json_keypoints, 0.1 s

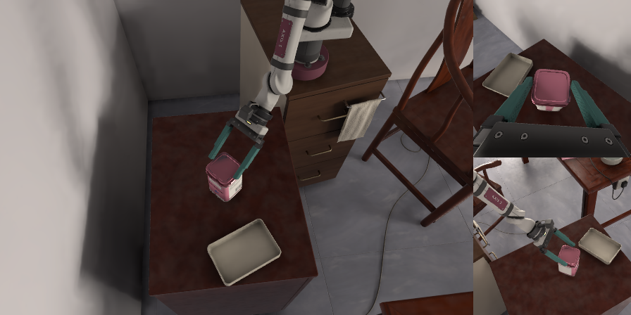R 452 -318 166, 50 -58 -64, -76 -65 0, 77. Camera 887 -336 917, -52 6 -86, 11 99 0
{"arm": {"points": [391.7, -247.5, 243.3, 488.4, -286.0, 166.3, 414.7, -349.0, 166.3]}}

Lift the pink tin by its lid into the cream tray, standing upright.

{"arm": {"points": [397.3, -246.4, 244.2, 487.6, -290.5, 167.4, 426.8, -342.5, 167.4]}}
